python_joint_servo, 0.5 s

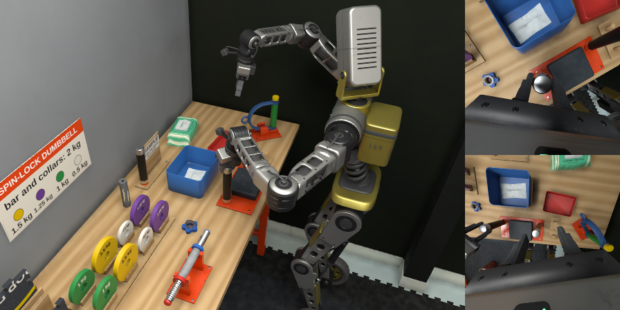R joints 125 8 -103 70 -61 88 39, 487 3 372, 16 6 -98, 34 -94 0, 58. L joints 86 74 -84 120 -93 72 7, 422 260 184, 28 -22 -93, -64 -77 -1, 36. Torso joints 454. Base. Camera -42 1367 1183, 29 -73 -62, -92 -39 2
right.servo_j([2.184, 0.142, -1.795, 1.214, -1.070, 1.539, 0.681])
right.gripper.move(0.058)
left.servo_j([1.505, 1.288, -1.461, 2.101, -1.617, 1.255, 0.124])
left.gripper.move(0.036)
torso.move(0.454)
base.move(0.000, 0.000, 0.000)

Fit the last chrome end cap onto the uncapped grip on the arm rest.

right.servo_j([2.185, 0.142, -1.794, 1.211, -1.069, 1.542, 0.679])
left.servo_j([1.511, 1.274, -1.457, 2.096, -1.604, 1.281, 0.125])
left.gripper.move(0.026)
